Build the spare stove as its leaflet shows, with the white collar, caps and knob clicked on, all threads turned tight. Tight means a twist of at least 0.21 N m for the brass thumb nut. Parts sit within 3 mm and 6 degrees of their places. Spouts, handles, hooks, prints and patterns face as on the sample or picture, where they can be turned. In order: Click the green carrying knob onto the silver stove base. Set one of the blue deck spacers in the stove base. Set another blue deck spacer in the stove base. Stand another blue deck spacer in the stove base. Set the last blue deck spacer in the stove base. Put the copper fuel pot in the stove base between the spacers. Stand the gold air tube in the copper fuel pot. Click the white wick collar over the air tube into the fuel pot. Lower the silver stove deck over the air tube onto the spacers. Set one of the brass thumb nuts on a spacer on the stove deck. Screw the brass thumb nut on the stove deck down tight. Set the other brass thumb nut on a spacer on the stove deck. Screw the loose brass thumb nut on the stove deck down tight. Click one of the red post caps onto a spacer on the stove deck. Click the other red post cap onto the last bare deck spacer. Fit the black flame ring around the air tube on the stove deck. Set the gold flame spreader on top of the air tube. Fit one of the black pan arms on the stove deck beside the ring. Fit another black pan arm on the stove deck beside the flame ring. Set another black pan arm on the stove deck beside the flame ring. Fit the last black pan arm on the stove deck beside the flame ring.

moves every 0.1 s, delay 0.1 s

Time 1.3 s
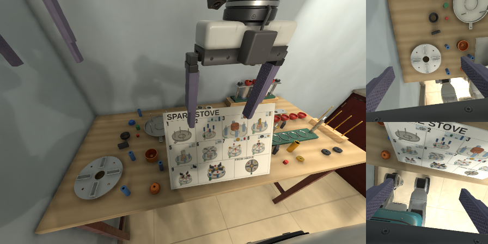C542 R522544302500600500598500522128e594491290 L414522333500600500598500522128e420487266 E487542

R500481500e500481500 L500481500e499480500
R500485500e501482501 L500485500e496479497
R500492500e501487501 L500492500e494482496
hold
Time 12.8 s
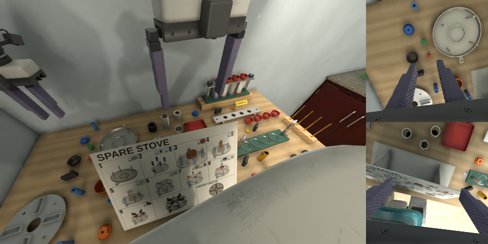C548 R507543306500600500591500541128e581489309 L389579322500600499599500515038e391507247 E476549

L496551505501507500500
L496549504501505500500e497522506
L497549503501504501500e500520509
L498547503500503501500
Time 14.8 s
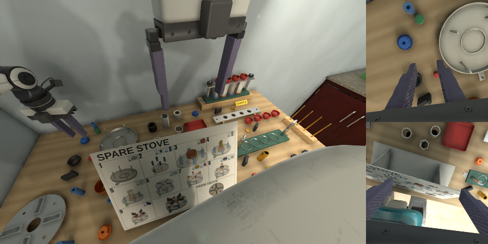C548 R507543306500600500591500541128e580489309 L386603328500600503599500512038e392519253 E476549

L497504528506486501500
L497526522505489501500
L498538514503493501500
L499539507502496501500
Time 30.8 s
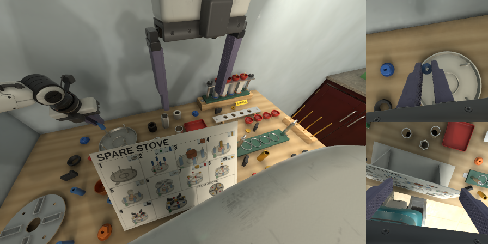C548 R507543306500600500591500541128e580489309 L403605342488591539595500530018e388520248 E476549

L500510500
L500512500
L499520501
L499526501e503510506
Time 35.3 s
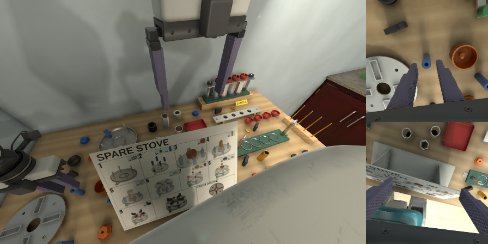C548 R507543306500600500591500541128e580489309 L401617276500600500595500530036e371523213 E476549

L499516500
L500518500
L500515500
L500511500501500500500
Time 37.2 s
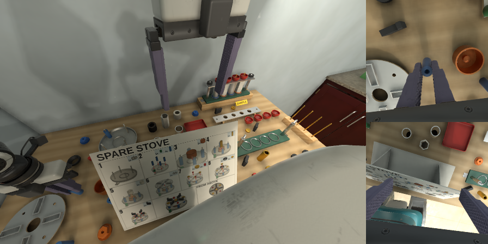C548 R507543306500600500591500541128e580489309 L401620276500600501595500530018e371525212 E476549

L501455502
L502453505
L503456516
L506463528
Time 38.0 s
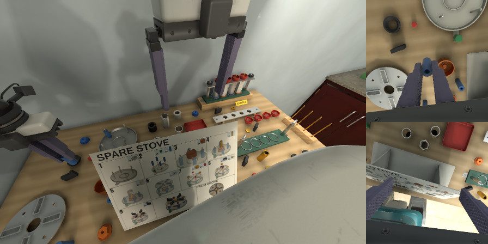C548 R507543306500600500591500541128e580489309 L406593299500600500595500530018e378514230 E476549

L510507546
L509512542
L506518531
L503522520
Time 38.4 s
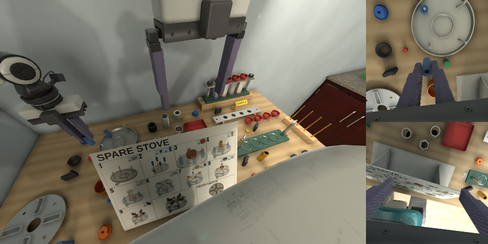C549 R507543306500600500591500541128e580489309 L410598316500600499595500530018e387517246 E476549

L501518510e506505509
L500512503e502502503
hold
L500502499
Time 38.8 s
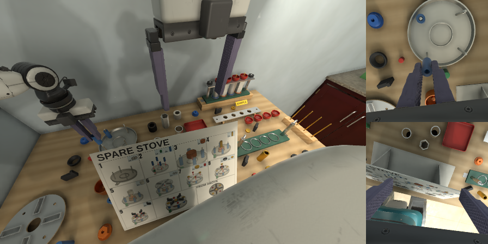C548 R507543306500600500591500541128e580489309 L410603319500600500595500530018e388520249 E476549

hold
hold
L499503500
L499506500
L500507500
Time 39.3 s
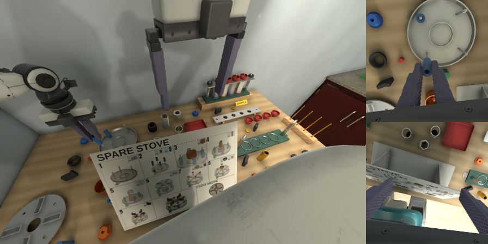C548 R507543306500600500591500541128e580489309 L410604319500600500595500530018e388520249 E476549

L500509500
L500514500
L500520500
L500525500
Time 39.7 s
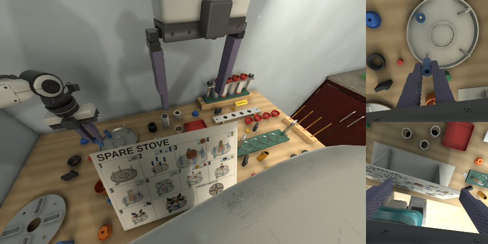C548 R507543306500600500591500541128e580489309 L410610319500600500595500530018e388524250 E476549

L500527500
L500524500
L500521500e502508503
L500515500e503503504
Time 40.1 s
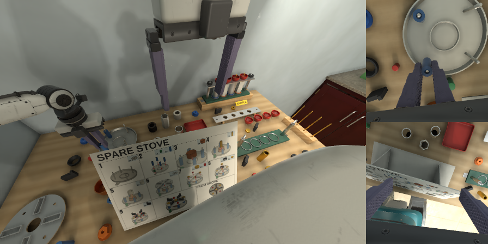C548 R507543306500600500591500541128e581489309 L410621319500600500595500530018e389529251 E476549

L500509500e502503503
Le500502500
L500501500
hold
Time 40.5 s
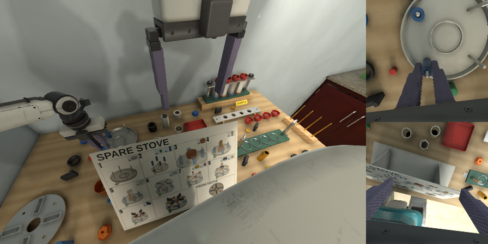C548 R507543306500600500591500541128e580489309 L410624319500600500595500530018e389529252 E476549

hold
L500501500500500500511
hold
hold
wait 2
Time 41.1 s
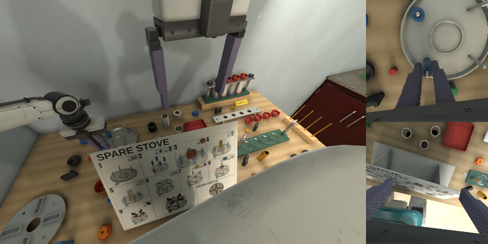C548 R507543306500600500591500541128e580489309 L410624319500600500595500530029e389529252 E476549

hold
L500496500
L500491500
L500480500
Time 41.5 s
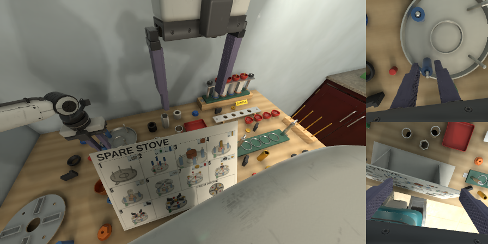C548 R507543306500600500591500541128e580489309 L410623319500600500595500530029e389528251 E476549

L500468498
L500461490499502500500
L501459478497506500500
L501467465495510499507e487480477
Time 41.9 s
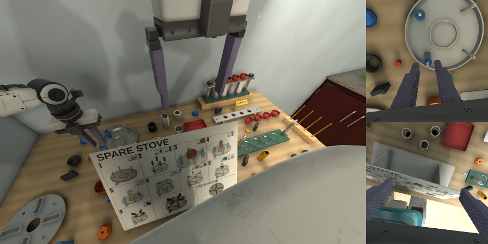C548 R507543306500600500591500541128e580489309 L410609316500600500596500527029e386521246 E476549

L502481454494513498500e484486472
L502492447493515499500e483492469
L501498445493516500500e485496470
L501500445493516500500e487499472
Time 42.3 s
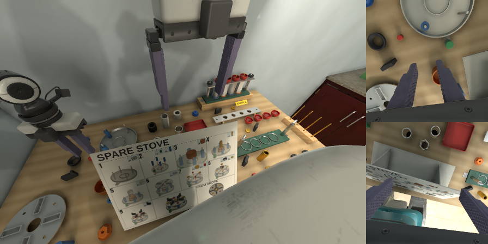C548 R507543306500600500591500541128e581489309 L411601295500600492600500507036e379517233 E476549

L501501445492515500500e488500472
L500501444492515500500e490501473
L500501444493516500500e491501471
L500501445493516501500
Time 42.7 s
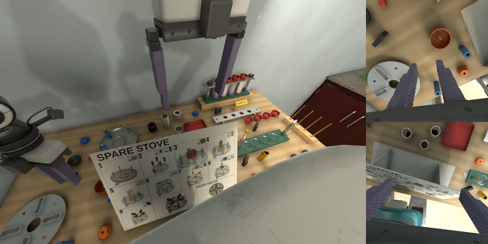C548 R507543306500600500591500541128e581489309 L411601271497598482599500484036e374517219 E476549

L500502446493515502500
L500508449493514502500
L500516454494513502500
L500524465495510501500
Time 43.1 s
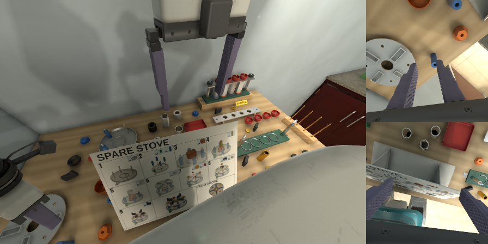C548 R507543306500600500591500541128e580489309 L411603248489596475592501462036e371520209 E476549

L500528479497506501500
L500525490498503501500
L500517496
L500509499
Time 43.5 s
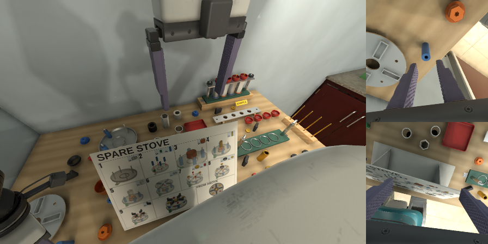C548 R507543306500600500591500541128e581489309 L411614239485595472589500454036e370525209 E476549

hold
L500501500
hold
hold
L499505500
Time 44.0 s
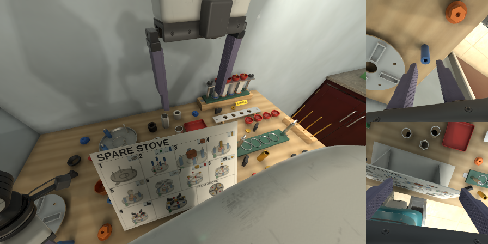C548 R507543306500600500591500541128e580489309 L411616239485595472589500454036e370525209 E476549

L498511500500501499500
L498516500e500511501
L499518500e500515502
L500516500e500511503
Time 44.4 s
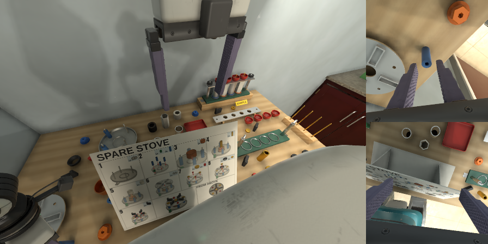C548 R507543306500600500591500541128e580489309 L411621239486595472588499453036e370529210 E476549

L500511500e500506502
L500505500
hold
L501500500
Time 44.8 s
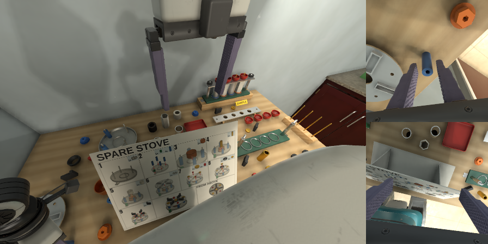C548 R507543306500600500591500541128e580489309 L411625239486595472588500453036e370531210 E476549

hold
L500500500500500500464
hold
hold
hold
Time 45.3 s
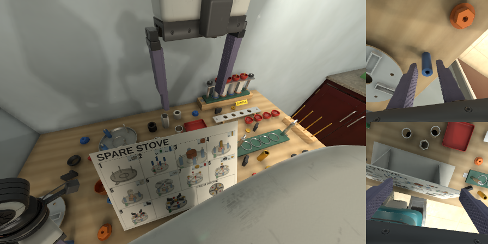C548 R507543306500600500591500541128e580489309 L411625239486595473588500453019e370531210 E476549

hold
hold
L500499500
L500493501
L501485502
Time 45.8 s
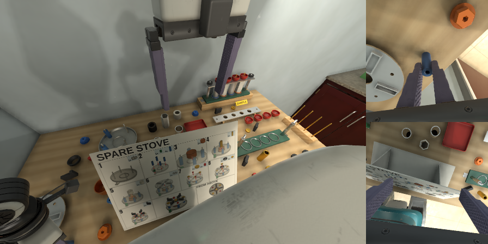C548 R507543306500600500591500541128e580489309 L411624239486595473588500453018e370531210 E476549

L502473505
L502461509
L503453514
L504450518
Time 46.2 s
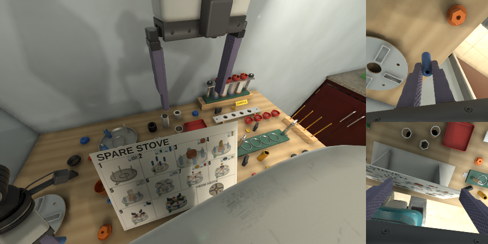C548 R507543306500600500591500541128e580489309 L412608243486595473588500453018e371525209 E476549

L506454526e507476521
L509461535e510474531
L511471544
L512480550
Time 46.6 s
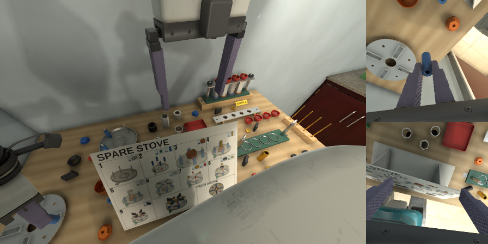C548 R507543306500600500591500541128e580489309 L415591258486595472588499453018e375515222 E476549

L513487552
L513491553
L513495553
L513498553e528498540
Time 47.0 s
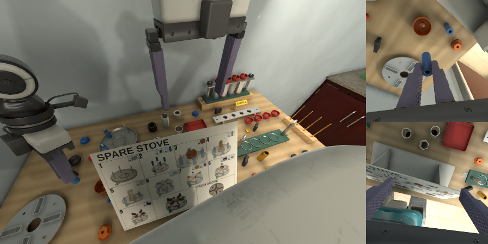C548 R507543306500600500591500541128e580489309 L421586282486595471589499453018e385513242 E476549

L513502554e530501538
L512505554e533506538
L512509553502500501500e535510536
L512513552e539513535
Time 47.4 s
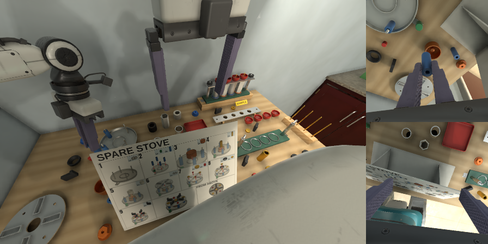C548 R507543306500600500591500541128e580489309 L427588305486595472589499454018e400515259 E476549

L511519548e540516531
L509524541
L505529530
L502530519
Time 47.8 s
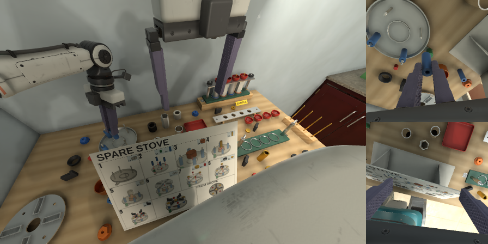C549 R507543306500600500591500541128e580489309 L432597323486595472589499454018e417524271 E476549

L500524509
L499515504
L499507501
hold
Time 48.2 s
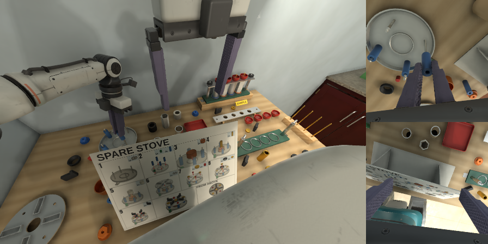C548 R507543306500600500591500541128e580489309 L432605325486595473589500454018e420528273 E476549

hold
hold
L499503500
L499507500499499500500
L499510500
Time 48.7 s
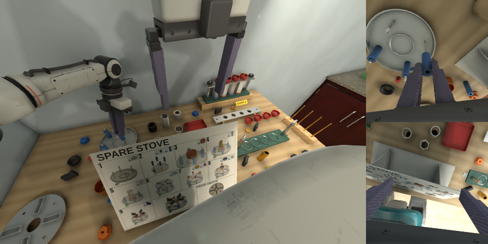C548 R507543306500600500591500541128e580489309 L432606325486595473589500454018e420530273 E476549

L500512500
L500519500
L500526500
L500529500
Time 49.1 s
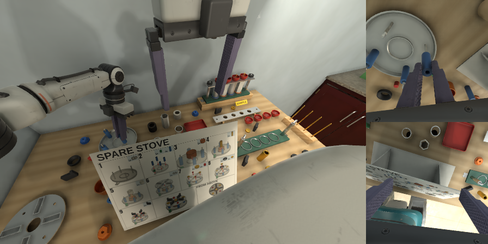C548 R507543306500600500591500541128e580489309 L432614325486595472589500454018e421535273 E476549

L500526500
L500519500e504507500
L500511500
L500505500
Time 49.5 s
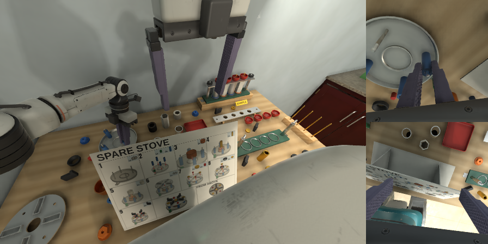C548 R507543306500600500591500541128e580489309 L432623325486595472589500454018e423539274 E476549

hold
hold
L500501500500500500511
hold
hold
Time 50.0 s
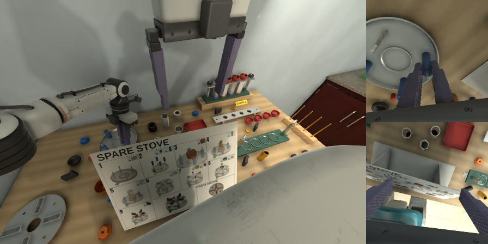C548 R507543306500600500591500541128e580489309 L432623325486595472589500454022e424539274 E476549

hold
L499496500
L500490500
L500479500
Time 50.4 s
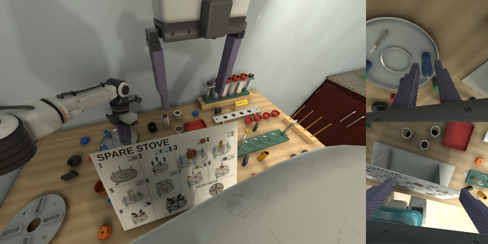C548 R507543306500600500591500541128e580489309 L432622325486595472589500454029e423538274 E476549

L500466499501501500500
L497457495502503499507
L494453488503505498500e470465486
L490454481504507497500e461462475
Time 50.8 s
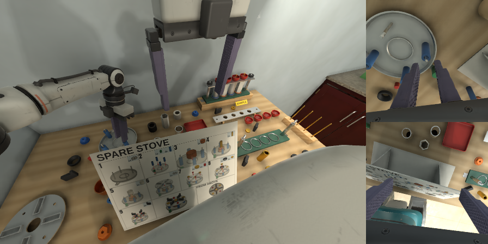C548 R507543306500600500591500541128e580489309 L431607323486596475587500451029e413526270 E476549

L488458473506510495500
L486463468508512494500
L486468465508514493500
L489476464507515492500
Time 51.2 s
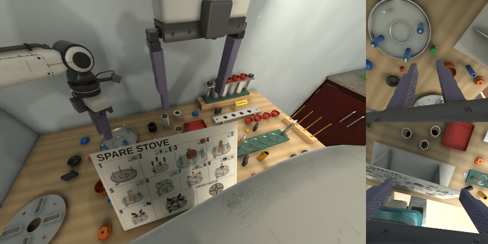C548 R507543306500600500591500541128e581489309 L425589311489599489578501438036e392514252 E476549

L493484464507514491500
L498493463507514491500
L504501463506515491500e474507454
L510510464505515490500
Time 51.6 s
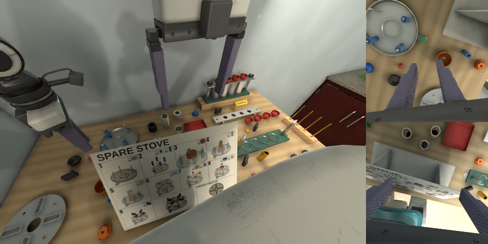C548 R507543306500600500591500541128e581489309 L423583295501600502563501422036e378515230 E476549

L516518464505514490500
L519526464505514490500
L521531465504514490500
L520535469504512491500
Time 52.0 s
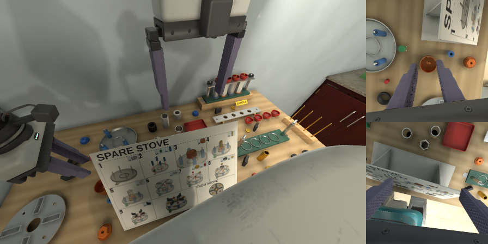C548 R507543306500600500591500541128e581489309 L430592279517598509544501410036e371525214 E476549

L517539474503510492500e495519476
L512539481501507494500e498515487
L507535488500504496500
L504528494500502498500
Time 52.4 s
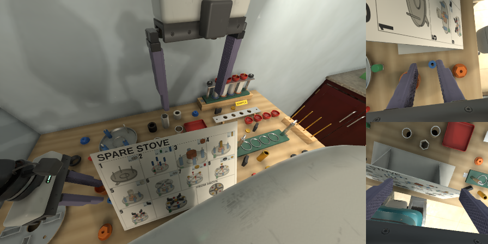C548 R507543306500600500591500541128e581489309 L437609269528595509531500405036e370533207 E476549

L501518498
L500510500
hold
hold
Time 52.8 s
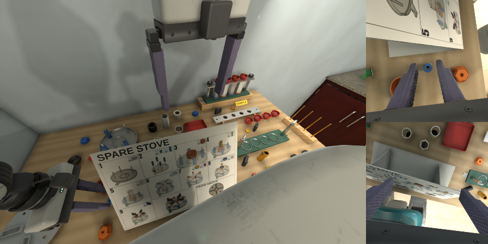C548 R507543306500600500591500541128e581489309 L438616268529595509530500405036e370535207 E476549

hold
hold
L500505500501501500500
L500511500
L500516500
